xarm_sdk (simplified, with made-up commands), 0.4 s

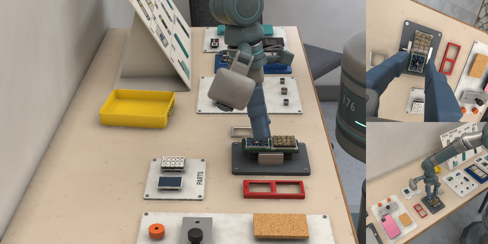R 555 195 74, -11 21 -97, 49 86 13, 41. Camera 1088 1061 652, -35 -81 -48, -91 41 -3
arm.set_servo_cartesian([554.8, 195.2, 74.4, 172.3, -11.6, 152.0])
arm.set_gripper_position(384)

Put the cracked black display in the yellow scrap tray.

arm.set_servo_cartesian([553.6, 194.4, 51.6, 172.2, -11.7, 151.7])
arm.set_gripper_position(271)
